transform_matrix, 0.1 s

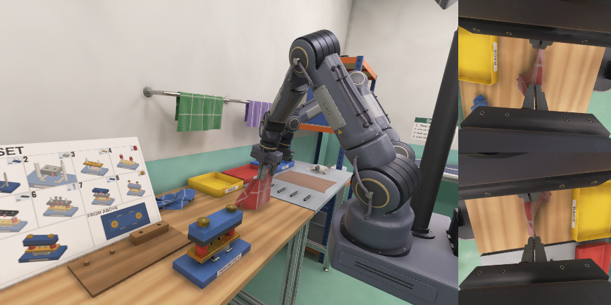R 466 -61 135, 17 11 -98, 98 1 17, 2. L 465 31 134, 18 -10 -98, -98 -2 -17, 2. Base. Camera 45 832 406, 58 -79 -20, -79 -60 9
right matrix: -0.031 0.985 0.173 0.466 0.994 0.013 0.107 -0.061 0.103 0.175 -0.979 0.135; gripper: 0.002
left matrix: 0.001 -0.984 0.175 0.465 -0.995 -0.019 -0.101 0.031 0.103 -0.174 -0.979 0.134; gripper: 0.002
base: 0.000 0.000 0.000

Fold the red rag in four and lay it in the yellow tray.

right matrix: -0.029 0.988 0.153 0.453 0.995 0.014 0.102 -0.066 0.099 0.155 -0.983 0.119; gripper: 0.001
left matrix: 0.003 -0.989 0.150 0.452 -0.995 -0.018 -0.099 0.026 0.101 -0.149 -0.984 0.119; gripper: 0.000
